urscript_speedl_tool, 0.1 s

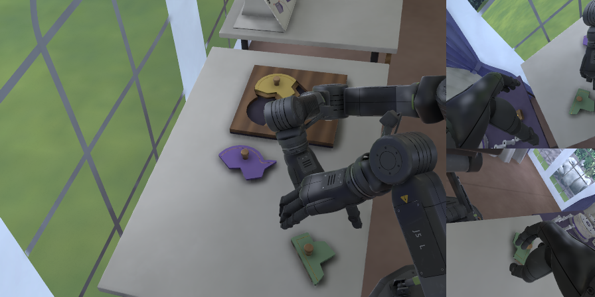R 119 1003 751, 0 100 1, 44 1 -90, 36, tips 15 21 124, 24 72 125, 6 72 126, -10 40 66, -21 39 59. L 101 762 528, 0 100 0, 96 0 -27, 96, tips 15 12 123, 21 -106 124, 4 -106 125, -13 -107 122, -28 -104 102. Base. Camera 1905, -7 73 68, 100 9 0

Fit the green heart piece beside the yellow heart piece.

speedl(in_tool([-0.127, 0.131, 0.021, -0.04, -0.06, -0.70]), a=5) # right
rq_move(160) # right
set_thumb([0.000, 0.000, 0.000]) # right
set_index([0.000, 0.000, 0.000]) # right
set_middle([0.000, 0.000, 0.000]) # right
set_ring([0.000, 0.000, 0.000]) # right
set_little([0.000, 0.000, 0.000]) # right
speedl(in_tool([-0.004, 0.004, -0.001, 0.00, 0.00, 0.00]), a=5) # left
rq_move(0) # left
set_thumb([0.000, 0.000, 0.000]) # left
set_index([0.000, 0.000, 0.000]) # left
set_middle([0.000, 0.000, 0.000]) # left
set_ring([0.000, 0.000, 0.000]) # left
set_little([0.000, 0.000, 0.000]) # left
set_base([0.000, 0.000, 0.00])
